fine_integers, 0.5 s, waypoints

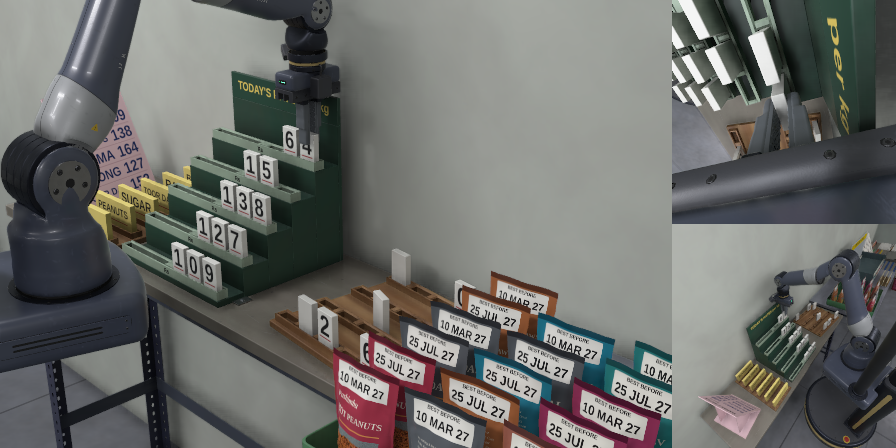R 531 134 245, -1 0 -100, 96 29 -1, 11. Base. Camera -165 -1448 762, 40 84 -37, 90 -43 -2
53071,13425,24548,-18697,-25160,61,1082,0,0,0

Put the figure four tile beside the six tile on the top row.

53062,13416,24493,-18695,-25164,52,2498,4,-13,-1
